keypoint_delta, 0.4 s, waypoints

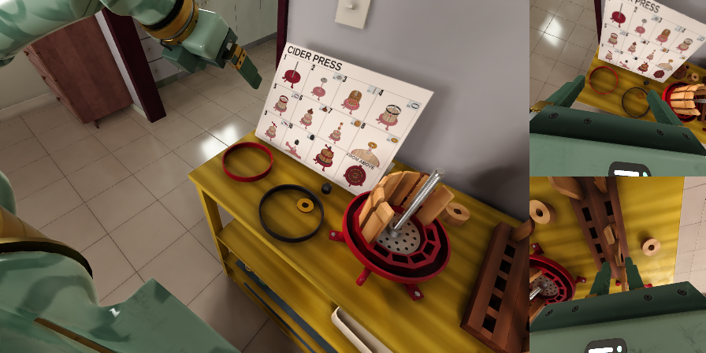R 508 373 124, -1 100 1, 74 1 -67, 26. L -66 200 416, 36 77 52, 83 0 -56, 110. Base. Camera 1331, 0 75 66, 100 0 0

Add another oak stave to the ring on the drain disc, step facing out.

R499527500 L500500500 B500500500
